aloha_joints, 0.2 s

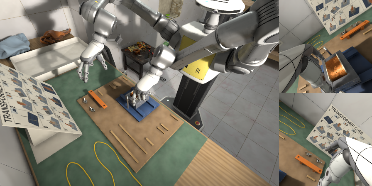R joints 119 70 -105 95 -87 58 -132, 655 -209 180, 0 0 -100, 100 4 0, 104, tips 9 -9 133, 26 111 135, 7 111 135, -11 44 71. L joints 133 39 -119 132 70 -57 131, 536 -9 85, 1 -1 -100, -100 -9 -1, 65, tips 9 6 134, 16 -102 136, 7 -48 68, -11 -47 60. Torso joints 562. Base. Camera 844 303 602, -46 -49 -74, -75 66 3
[2.330, 0.673, -2.076, 2.310, 1.215, -0.995, 2.278, 0.63, 0.009, 0.006, 0.134, 0.016, -0.102, 0.136, 0.007, -0.048, 0.068, -0.011, -0.047, 0.060, 2.069, 1.222, -1.825, 1.665, -1.511, 1.013, -2.296, 1.00, 0.009, -0.009, 0.133, 0.026, 0.111, 0.135, 0.007, 0.111, 0.135, -0.011, 0.044, 0.071, 0.562, 0.000, 0.000, 0.000]

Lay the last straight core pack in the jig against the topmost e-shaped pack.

[2.331, 0.674, -2.074, 2.312, 1.215, -0.996, 2.280, 0.61, 0.009, 0.006, 0.134, 0.016, -0.102, 0.136, 0.007, -0.048, 0.068, -0.011, -0.046, 0.060, 2.069, 1.222, -1.825, 1.665, -1.511, 1.013, -2.296, 1.00, 0.009, -0.009, 0.134, 0.026, 0.112, 0.135, 0.007, 0.111, 0.135, -0.011, 0.044, 0.070, 0.562, 0.000, 0.000, 0.000]
